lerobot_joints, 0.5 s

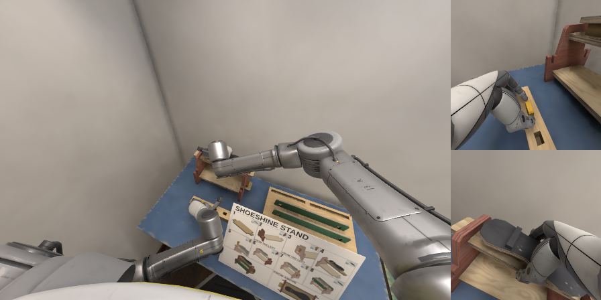R joints 79 9 -102 81 39 -70 125, 652 150 179, 3 14 -99, 97 -23 0, 52, tips 13 16 134, 25 84 135, 6 84 135, -12 85 131. L joints 0 22 -55 107 -34 -97 143, 450 194 63, 49 -10 -87, -21 -98 0, 23, tips 14 -23 134, 17 -78 136, 7 -47 80, -11 -44 71. Torso joints 923. Base. Camera 135 18 804, 69 14 -71, 20 -98 0
{"right_j1.pos": 78.6, "right_j2.pos": 9.5, "right_j3.pos": -101.6, "right_j4.pos": 81.2, "right_j5.pos": 38.7, "right_j6.pos": -69.8, "right_j7.pos": 124.8, "right_grip.pos": 50, "right_thumb_x.pos": 12.8, "right_thumb_y.pos": 15.6, "right_thumb_z.pos": 133.9, "right_index_x.pos": 24.6, "right_index_y.pos": 83.7, "right_index_z.pos": 135.4, "right_middle_x.pos": 6.3, "right_middle_y.pos": 84.3, "right_middle_z.pos": 135.3, "right_ring_x.pos": -11.8, "right_ring_y.pos": 84.5, "right_ring_z.pos": 131.3, "left_j1.pos": -0.5, "left_j2.pos": 21.8, "left_j3.pos": -55.0, "left_j4.pos": 106.7, "left_j5.pos": -34.1, "left_j6.pos": -96.8, "left_j7.pos": 142.5, "left_grip.pos": 22, "left_thumb_x.pos": 14.1, "left_thumb_y.pos": -23.5, "left_thumb_z.pos": 133.9, "left_index_x.pos": 16.7, "left_index_y.pos": -78.2, "left_index_z.pos": 135.7, "left_middle_x.pos": 6.5, "left_middle_y.pos": -46.7, "left_middle_z.pos": 80.3, "left_ring_x.pos": -10.7, "left_ring_y.pos": -43.7, "left_ring_z.pos": 71.5, "t1.pos": 922.9, "forward.pos": 0.0, "left.pos": 0.0, "turn_left.pos": 0.0}

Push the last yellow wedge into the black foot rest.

{"right_j1.pos": 78.6, "right_j2.pos": 9.5, "right_j3.pos": -101.6, "right_j4.pos": 81.3, "right_j5.pos": 38.7, "right_j6.pos": -69.9, "right_j7.pos": 124.9, "right_grip.pos": 36, "right_thumb_x.pos": 14.8, "right_thumb_y.pos": 47.6, "right_thumb_z.pos": 126.9, "right_index_x.pos": 24.1, "right_index_y.pos": 67.7, "right_index_z.pos": 132.6, "right_middle_x.pos": 6.4, "right_middle_y.pos": 73.9, "right_middle_z.pos": 132.3, "right_ring_x.pos": -10.8, "right_ring_y.pos": 80.6, "right_ring_z.pos": 130.3, "left_j1.pos": -0.7, "left_j2.pos": 21.8, "left_j3.pos": -55.1, "left_j4.pos": 106.3, "left_j5.pos": -34.1, "left_j6.pos": -96.4, "left_j7.pos": 142.8, "left_grip.pos": 18, "left_thumb_x.pos": 14.6, "left_thumb_y.pos": -26.5, "left_thumb_z.pos": 133.9, "left_index_x.pos": 16.2, "left_index_y.pos": -73.7, "left_index_z.pos": 135.7, "left_middle_x.pos": 6.2, "left_middle_y.pos": -46.8, "left_middle_z.pos": 79.7, "left_ring_x.pos": -10.7, "left_ring_y.pos": -43.8, "left_ring_z.pos": 70.9, "t1.pos": 923.0, "forward.pos": 0.0, "left.pos": 0.0, "turn_left.pos": 0.0}
